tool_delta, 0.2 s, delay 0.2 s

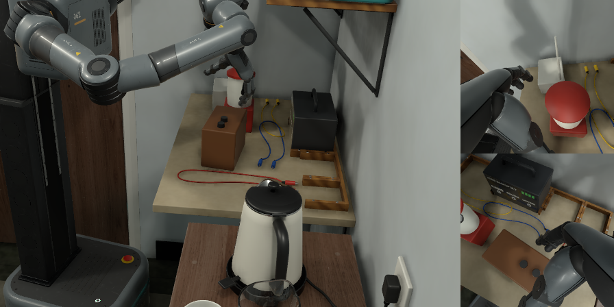R 15 543 1410, -48 79 38, 85 52 0, 96, tips 17 -13 122, 29 106 123, 6 107 125, -18 107 121. L 15 546 1626, 36 93 -6, 36 -20 -91, 96, tips 17 32 110, 31 -125 110, 6 -126 112, -20 -126 109. Base. Camera 798, 2 48 88, 100 -5 0

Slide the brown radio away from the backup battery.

R545556554521509496500t500500500 L542467527517507519500t500500500i500500500m500499500r500500500 B500500500
